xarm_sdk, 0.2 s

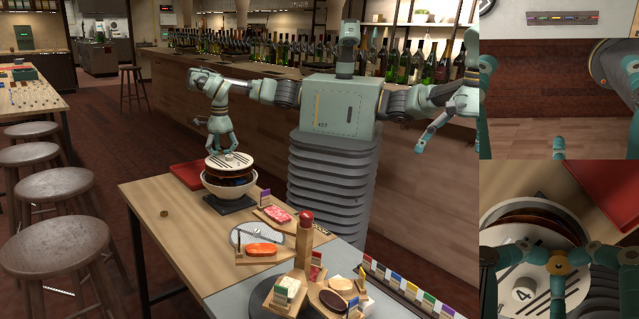R 346 -352 953, 0 0 -100, -97 25 0, 22, tips 0 -20 131, 16 9 131, -17 8 132. L 527 364 1141, 0 0 -100, 0 -100 0, 142, tips 0 82 147, 71 -41 147, -71 -41 147. Base. Camera 1375 259 1411, -82 -43 -37, -46 89 0
right.set_servo_cartesian([345.9, -351.6, 953.1, 179.9, 0.1, -104.6])
right.set_gripper_position(131)
right.move_thumb(0.0, -19.9, 131.2)
right.move_index(15.9, 9.3, 131.1)
right.move_middle(-16.8, 7.7, 131.6)
left.set_servo_cartesian([527.0, 363.6, 1140.7, 179.9, 0.1, 0.0])
left.set_gripper_position(850)
left.move_thumb(0.0, 82.0, 146.6)
left.move_index(71.1, -41.0, 146.5)
left.move_middle(-71.1, -41.0, 146.5)
base.move(0.0, 0.0, 0.0)

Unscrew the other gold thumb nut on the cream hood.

right.set_servo_cartesian([344.6, -353.0, 953.8, 179.9, 0.2, -66.6])
right.set_gripper_position(44)
right.move_thumb(0.0, -14.0, 128.3)
right.move_index(8.6, 4.2, 125.9)
right.move_middle(-7.4, 4.9, 126.2)
left.set_servo_cartesian([526.7, 363.6, 1140.8, 180.0, 0.1, 0.0])
base.move(-0.1, 0.0, 0.0)
